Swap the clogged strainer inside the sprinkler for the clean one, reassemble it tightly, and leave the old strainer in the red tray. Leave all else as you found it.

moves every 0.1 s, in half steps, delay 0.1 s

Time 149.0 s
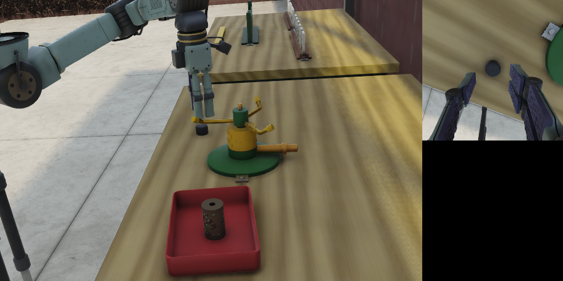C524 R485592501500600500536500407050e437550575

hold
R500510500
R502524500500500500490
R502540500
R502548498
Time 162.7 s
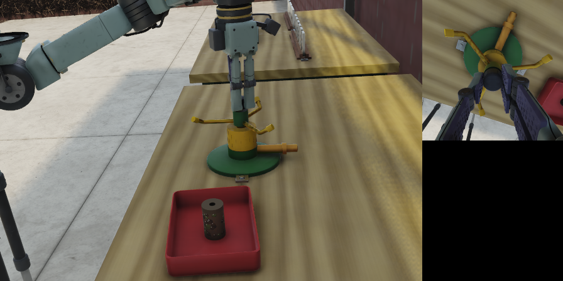C524 R508575463500600500522500402026e456540532

R502500500500610500500
R502500500500608500500
R502500500500608500500
R500500500500610500500e498494500
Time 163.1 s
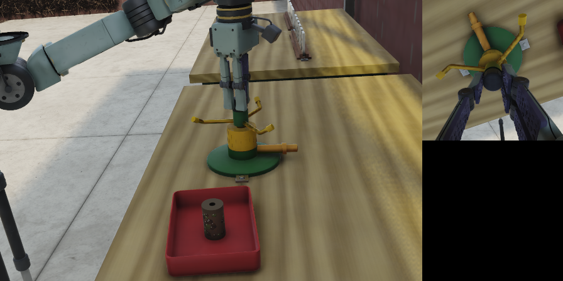C524 R508576463500600500443500418026e458543532

R500500500500608500500
R500500500500608500500
R500500500500610500500e500500500
R500500500500608500500e496490501
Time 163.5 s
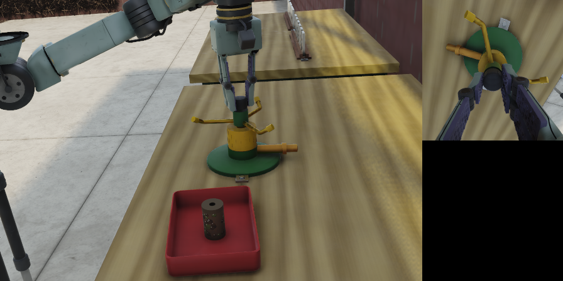C524 R508576463500600500401500488026e458544532

R500500500500610500500
R500500500500610500500
R500500500500608500500
R500500500500610500500e498492500
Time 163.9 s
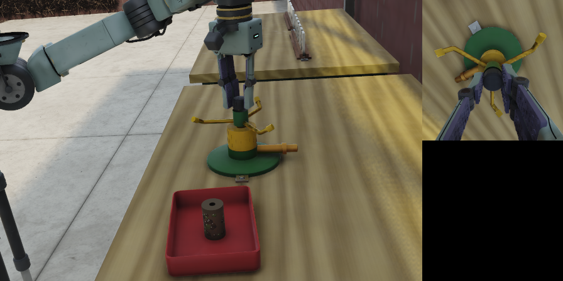C524 R508576463500600500423500564026e458544532

R500500500500612500500
R500500500500612500500
R500500500500608500500
R500500500500606500500
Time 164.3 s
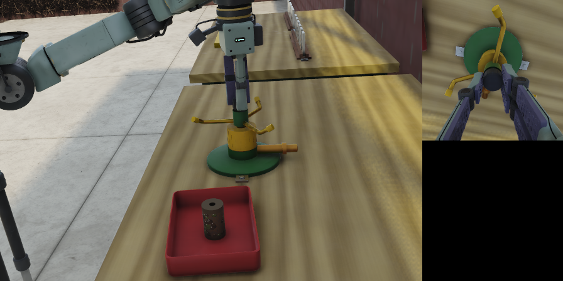C524 R508576462500600500497500600026e458544532

R500500502500610500500
R500500502500584500500
R500500502500542500500
hold
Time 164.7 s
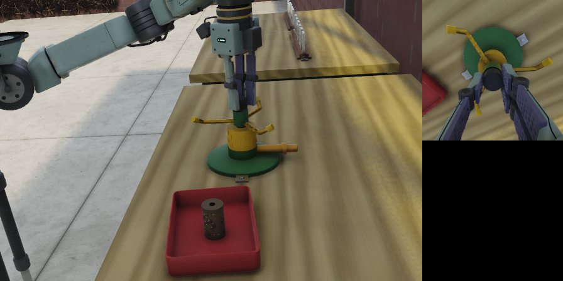C524 R508576462500600500565500576026e459547532

hold
R500500502500498500510
hold
hold
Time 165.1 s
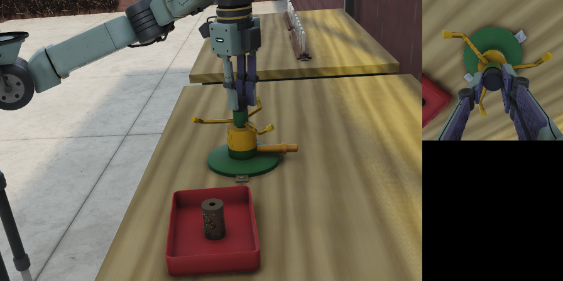C524 R508576462500600500569500572027e459547532

hold
R500500498500494500500e496488501
R500500498500454500500e490470502
R500500500500412500500
